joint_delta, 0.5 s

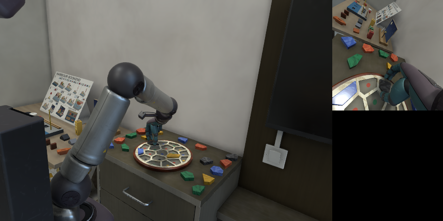R joints 41 27 41 97 23 44 -76, 551 26 39, 3 1 -100, 58 81 2, 39, tips 14 20 124, 23 72 125, 7 75 125, -10 43 56, -22 41 51. Torso joints 532. Base. Camera -352 -512 548, 84 44 -32, 48 -87 6

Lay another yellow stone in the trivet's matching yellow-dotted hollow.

R374593442306418564612508t501496500i500505500m500502500r500498507l501498506 B500500500
